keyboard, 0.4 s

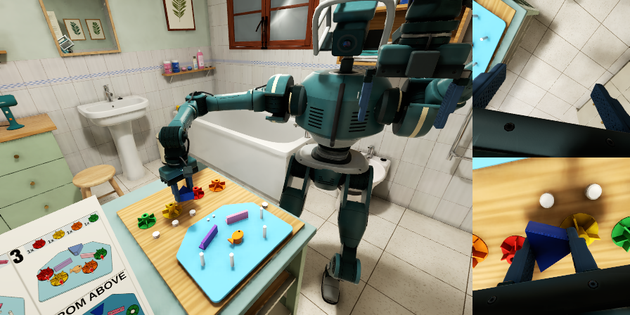R -195 452 587, 0 100 0, -69 0 -73, 40. L 295 144 395, 0 100 0, 90 0 -43, 110. Base. Camera 527, -2 48 88, 100 5 0

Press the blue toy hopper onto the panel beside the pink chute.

R> d35 s26 q36 x10
